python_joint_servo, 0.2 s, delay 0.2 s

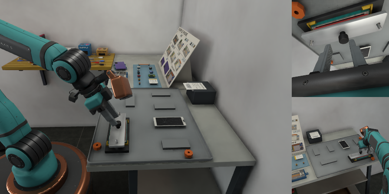R joints 29 -28 136 12 44 -23, 431 -164 86, 49 -10 -86, 21 98 1, 37. Camera 404 -705 473, 22 85 -49, 97 -23 3
arm.servo_j([0.500, -0.492, 2.365, 0.217, 0.774, -0.408])
arm.gripper.move(0.037)

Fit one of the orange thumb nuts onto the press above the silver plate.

arm.servo_j([0.558, -0.434, 2.288, 0.056, 1.046, -0.200])
